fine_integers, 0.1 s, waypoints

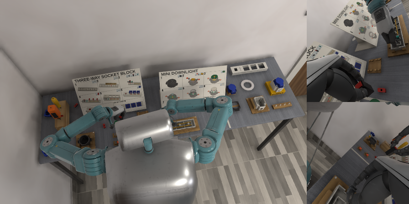R 362 -42 68, -1 0 -100, -5 100 0, 14, tips 15 27 124, 15 66 125, 7 45 62. L 410 161 154, 0 0 -100, -71 71 0, 13, tips 15 -33 124, 21 -61 125, 4 -61 125. Base. Camera -276 -27 1498, 50 -1 -87, -10 -99 -4
36209,-4243,6763,762,-31344,58,1413,1544,2664,12434,1511,6619,12522,675,4535,6237,41031,16069,15394,-12022,29022,33,1299,1515,-3307,12401,2076,-6078,12507,409,-6133,12514,0,0,0

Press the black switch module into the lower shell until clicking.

36166,-4033,6230,1315,-31404,-91,0,1739,3710,12212,1660,5563,12247,678,4441,6319,41089,16122,15440,-12020,29024,26,34,1639,-4829,11850,2035,-5157,12172,430,-5623,12324,-1,-5,-2
